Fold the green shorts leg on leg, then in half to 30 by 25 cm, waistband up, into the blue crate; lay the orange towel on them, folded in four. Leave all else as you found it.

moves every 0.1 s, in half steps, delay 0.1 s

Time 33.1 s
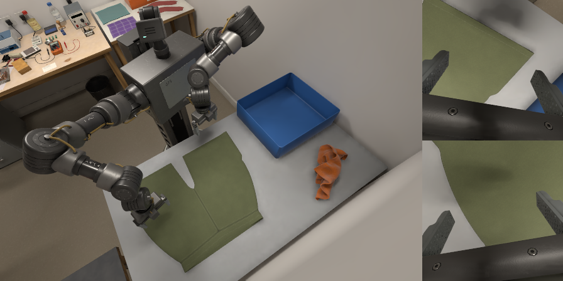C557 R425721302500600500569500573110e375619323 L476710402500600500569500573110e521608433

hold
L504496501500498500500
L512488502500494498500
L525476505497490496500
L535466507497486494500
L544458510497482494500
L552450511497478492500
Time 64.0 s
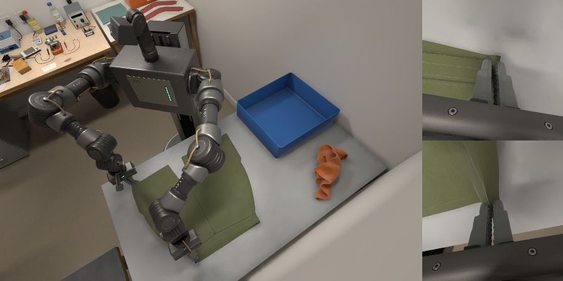C557 R385734344500600500414499449005e340635375 L463739264522590462414500449005e483657335

R542450527502500500500 L522476513
R544450527e526460513 L522478515
R542452525 L524478515
R542452525 L522478513
R544452525 L524478515
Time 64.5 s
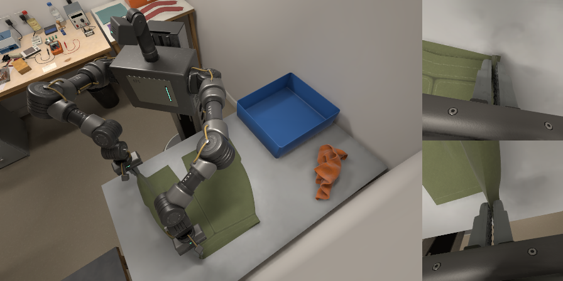C557 R395722350500600500414500449005e345626378 L469733267523589461414500449005e491652336

R544452527 L522480515500500498500
R544454527 L524480515
R544456529 L522480515
R546456528 L524480515498498500500
R548458528 L524480515
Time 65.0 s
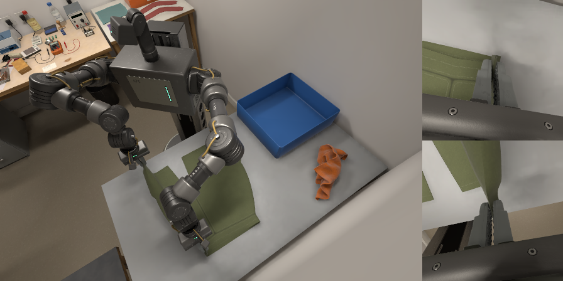C557 R406710356500600500414500449005e352618381 L474728270523589461414500449005e498648337

R550460528 L524482515
R550462528 L524482515
R550464530 L524482517500500498500
R550464530 L524482517
R548466530 L522484517
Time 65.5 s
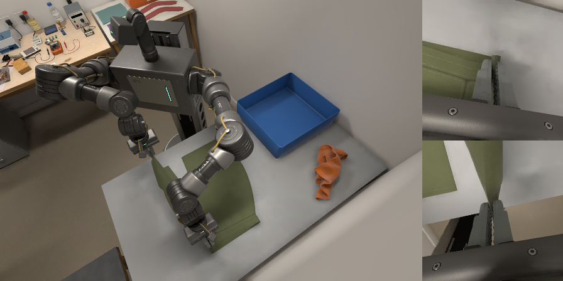C557 R418701363500600500414500449005e361613384 L481724274524589461414500449005e506645339

R546468526 L522484513
R539474523 L520488512498500500500e522484511
R533478520 L515490510e515480510
R524482515 L511492509e509480509
R516488512500500498500 L507492507e505484505
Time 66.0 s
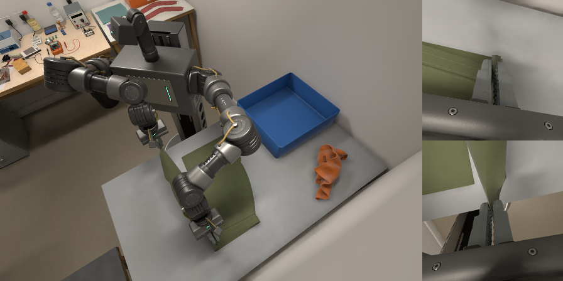C557 R428694369500600500414500449005e369609388 L485721277524588460414500449005e512641342

R509494507 L504496503
hold
hold
hold
hold
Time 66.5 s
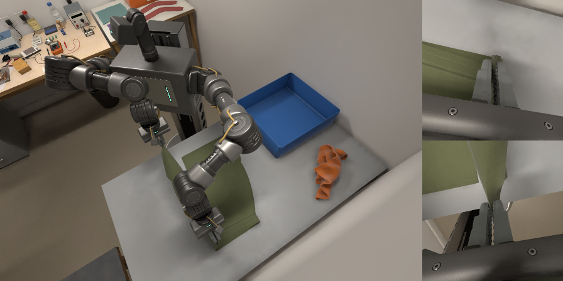C557 R430693370500600500414500449005e371608389 L486720278524588460414500449005e513639343

hold
hold
R498498500 L498498500
hold
hold
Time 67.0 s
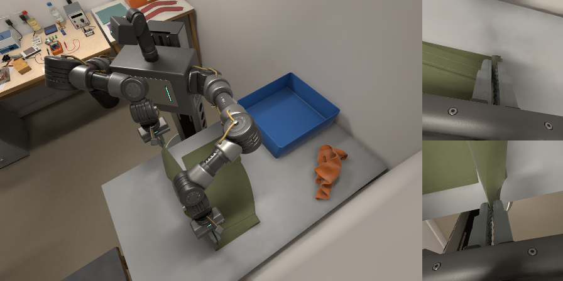C557 R430693370500600500414500449005e371608389 L486720278524588460414500449005e513639343

hold
hold
hold
hold
hold
